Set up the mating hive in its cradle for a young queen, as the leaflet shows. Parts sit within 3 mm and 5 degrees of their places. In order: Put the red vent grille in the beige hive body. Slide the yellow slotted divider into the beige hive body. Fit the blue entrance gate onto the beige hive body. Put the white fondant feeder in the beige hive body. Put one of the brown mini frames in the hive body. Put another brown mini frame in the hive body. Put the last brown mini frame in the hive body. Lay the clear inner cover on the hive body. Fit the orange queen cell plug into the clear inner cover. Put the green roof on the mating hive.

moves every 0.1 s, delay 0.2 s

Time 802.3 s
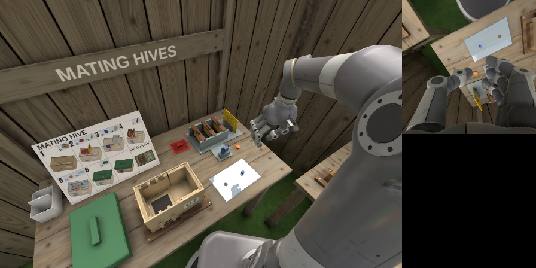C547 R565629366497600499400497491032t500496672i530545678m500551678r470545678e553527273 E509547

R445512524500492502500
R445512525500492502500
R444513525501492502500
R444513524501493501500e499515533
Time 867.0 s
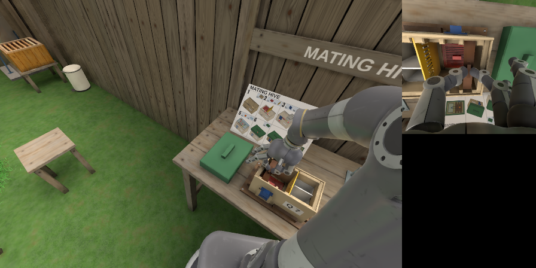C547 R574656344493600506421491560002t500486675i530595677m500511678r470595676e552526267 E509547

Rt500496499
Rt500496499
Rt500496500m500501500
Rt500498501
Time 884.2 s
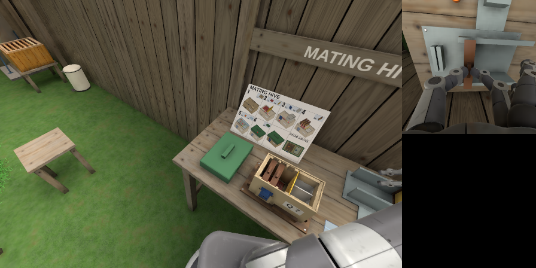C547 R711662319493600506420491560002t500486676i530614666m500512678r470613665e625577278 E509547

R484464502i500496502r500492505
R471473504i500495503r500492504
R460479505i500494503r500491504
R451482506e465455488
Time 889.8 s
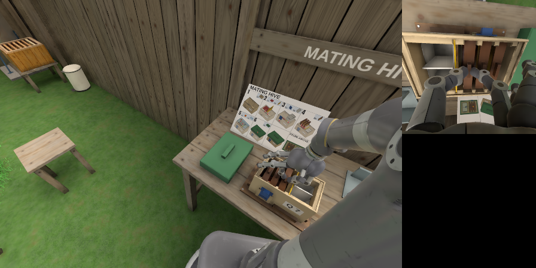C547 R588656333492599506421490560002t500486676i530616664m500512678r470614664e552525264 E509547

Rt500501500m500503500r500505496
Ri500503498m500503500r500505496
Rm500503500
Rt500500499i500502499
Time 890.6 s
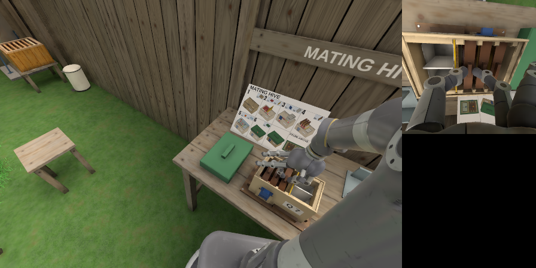C547 R588656333492599506421490560009t500486676i530624657m500518679r470625657e552525264 E509547

Rt500501500i500503498r500499501
Ri500502498r500500501
R500499500t500493500i500499500r500499501
R500494500t500485500m500506500
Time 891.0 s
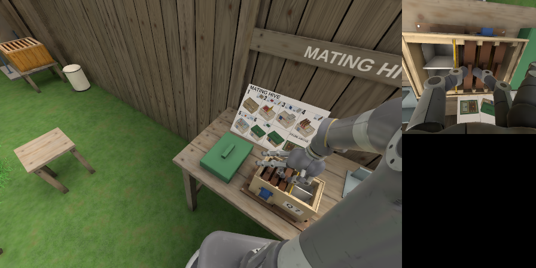C547 R588656333492599506421490560009t500486676i530626656m500518679r470625656e552525264 E509547

R500486500t500484500i500501499r500499501
R502476497t500485500i500503497
R507469494t500493500i500503497
R517474483t500501500i500505496
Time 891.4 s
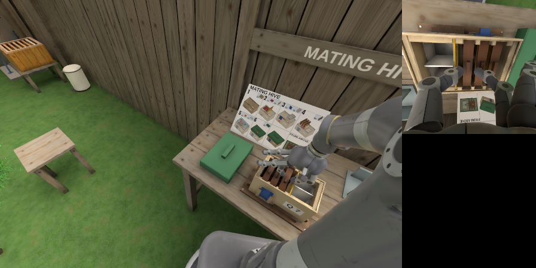C547 R588651333492599506421490560026t500473676i530621660m500523679r470625657e550525262 E509547

R528484472499500500500t500504500i500503497m500500499
R537493464499499500500t500504500
R542500460i500504496
R543505458499499499500
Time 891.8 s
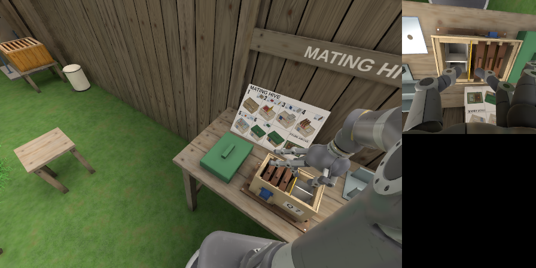C547 R597641324492599506420490560029t500472676i530621660m500524678r470625657e544524257 E509547

R543508458t500501500i500505496
R542511459i500505496
R542512459499499499500
R542513459i500501499
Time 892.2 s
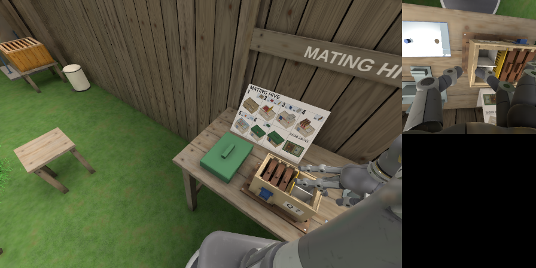C547 R616644306492600506419490558027t500473676i530623659m500524678r470625657e548524257 E509547

R541515459498499499500i500501499
R541518460498499498500e533506498
R540521461499499498500i500502498
R540525460
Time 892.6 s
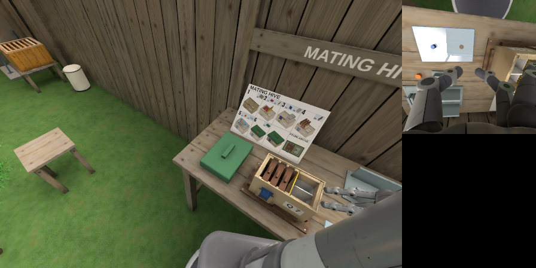C547 R634650288493600505418491557027t500474676i530623658m500524678r470625657e560526259 E509547

R538530463499499499500
R530535471
R522537479
R512531488
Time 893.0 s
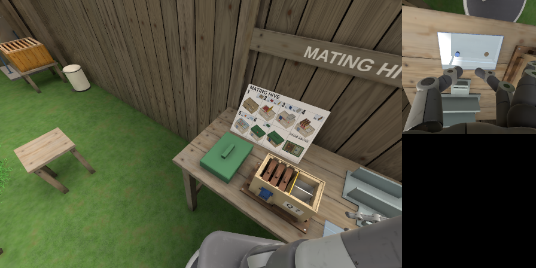C547 R651662272493600504418492556027t500474676i530623659m500524678r470625657e577531257 E509547

R505521496
R500510501
R499503501
R500500501500499499500
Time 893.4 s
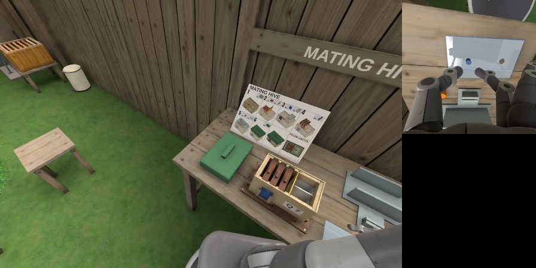C547 R656674267493600504418492556027t500474676i530623659m500524678r470625657e589536256 E509547

hold
R500501500
R499506499
R498513499500501500500
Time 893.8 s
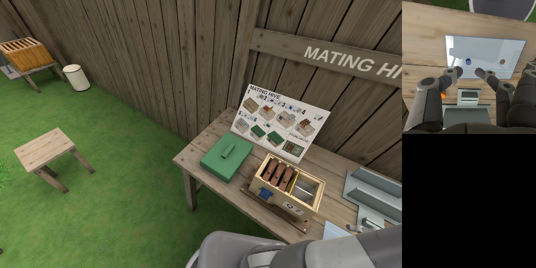C547 R656674267494600504417493555027t500474676i530623659m500524678r470625657e590536256 E509547

R498519499
R499523500
R500519500
R500512500
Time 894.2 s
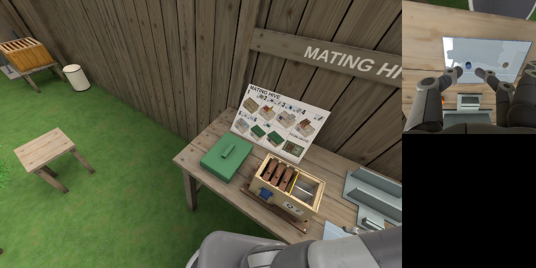C547 R656681267494600504417493556027t500474676i530623659m500524678r470625657e593538256 E509547

R499505500
hold
R500500500
hold
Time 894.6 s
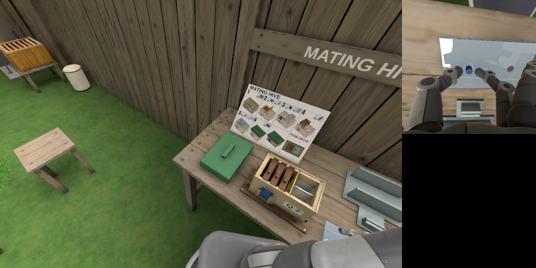C547 R655685267494600504417493556027t500474676i530623659m500524678r470625657e596540256 E509547

Rt500504500i500502498m500497500
Rm500496500
Rt500505500m500496500
Rt500504500m500496500
Rt500504500m500496500
Rt500504500m500496500
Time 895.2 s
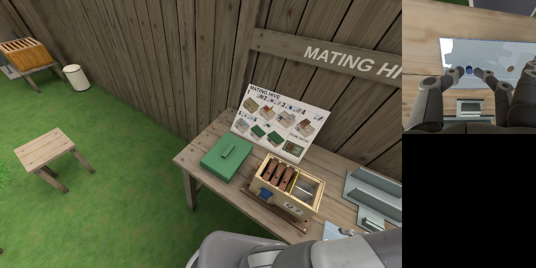C547 R655685267494600504417493556019t500478676i530622660m500520678r470625657e596540256 E509547

Rt500504500m500496500
Rt500502499m500496499
Rt500507497i500499500m500487495r500495505
Rt500513494i500496503m500479490r500493506
R500499500t500515494i500493505m500477489r500493506
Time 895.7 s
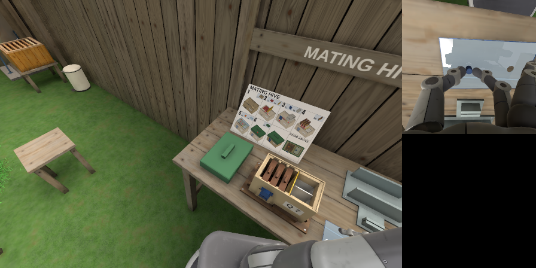C547 R655685267494600504417493556013t500481676i530622660m500517678r470625657e596540256 E509547

R500493500t500515494i500494504m500477490r500492506
R500485500i500496502r500492506
R499471501r500492506
R498457502i500502499m500477489r500492505
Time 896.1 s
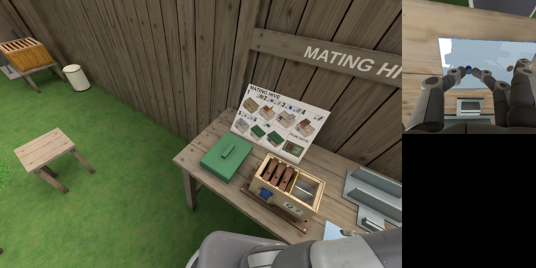C547 R655683267494600504417493556010t500482675i530608670m500516677r470615665e595540256 E509547

R494447506r500492505
R489443512500501501500
R482445519r500493504
R476451525500501501500
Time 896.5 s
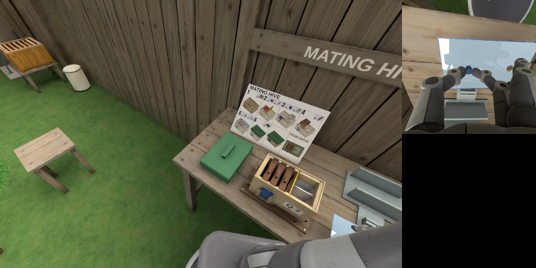C547 R654664269495600504417494556010t500482675i530607671m500516677r470606671e583533256 E509547

R469460532500501501500
R464469538
R461479542500501501500r500498501
R458487544
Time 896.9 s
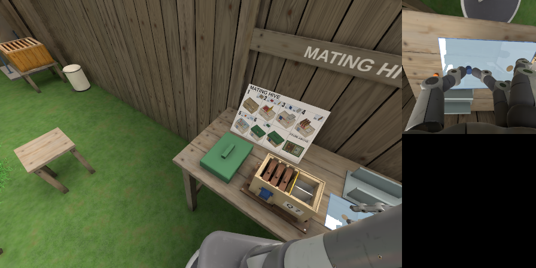C547 R642644281495600504418494558010t500482675i530608670m500515677r470600674e564527257 E509547

R457493545501501501500
R458497545501502501500
R458500545
R458502544
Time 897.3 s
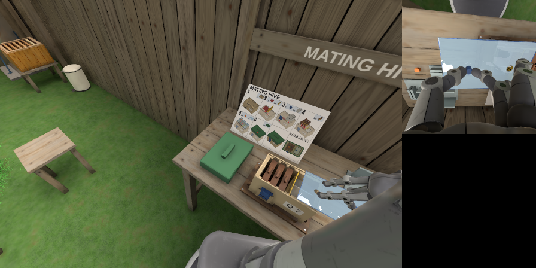C547 R623638300495600504420494559010t500482675i530608670m500515677r470599675e550524256 E509547

R460505542
R463509538501501502500
R475513527
R487514515501500501500
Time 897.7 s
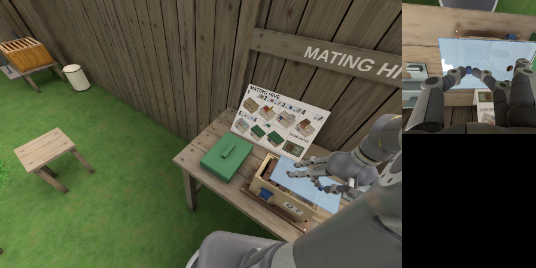C547 R605640319495600504420494560010t500482675i530608670m500515677r470599675e545524257 E509547

R495509506
hold
hold
hold
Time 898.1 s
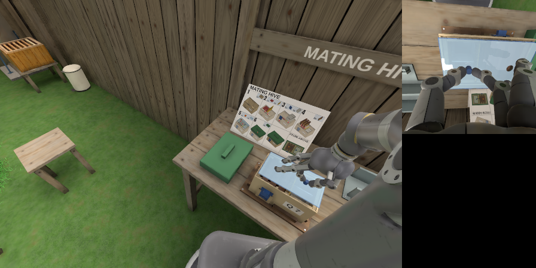C547 R599644325494600504421492560010t500482675i530608670m500515677r470599675e547524259 E509547

R500503500
R500506500501500500500
R500507500
R500507500
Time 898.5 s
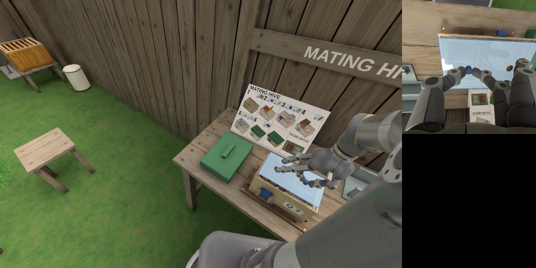C547 R600645325494600505421492560010t500482675i530608670m500515677r470599675e547524259 E509547

R500507500
R500507500
R500507500
R500507500
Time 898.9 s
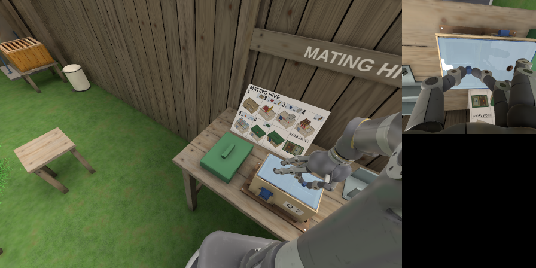C547 R600649325494600505421492560010t500482675i530608670m500515677r470599675e549525260 E509547

R500505500
hold
hold
Rt500511496m500482493r500499500
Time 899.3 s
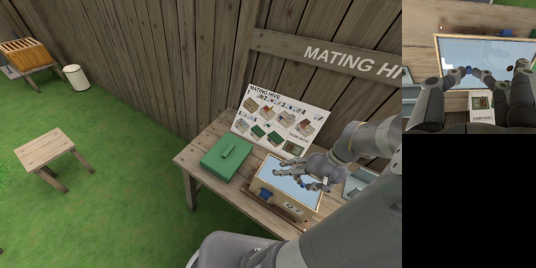C547 R600651325494600505421492560010t500482675i530608670m500515677r470599675e551525261 E509547

Rt500504499m500494498
Rt500499500m500501500r500501500
Rt500498500m500502500r500501500
Rt500497500m500503500
Rt500496500m500503500
Rt500494500i500508494m500505500r500512492
Rt500493500i500507495r500519488
Rt500493501i500512490r500520487
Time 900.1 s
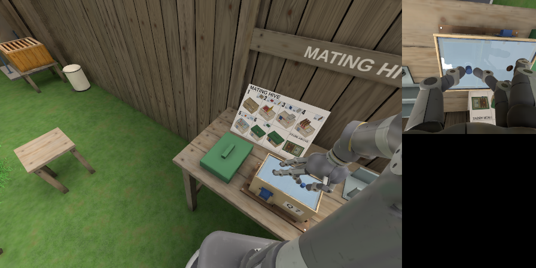C547 R600651325494600505421492560018t500479675i530608670m500520678r470599675e551525261 E509547

Rt500494501r500514490
R500499500t500495501i500509493r500507494
R500495500r500504496
R500489500t500499501i500508493r500503497
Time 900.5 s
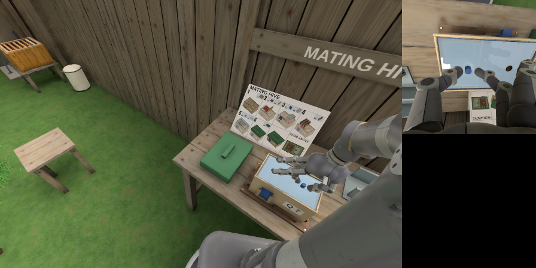C547 R599651325494600505421492560026t500473675i530615665m500523678r470621661e551525261 E509547

R500485499t500502500i500505496
R500485499t500503500i500505496
R501490500
Rt500502500
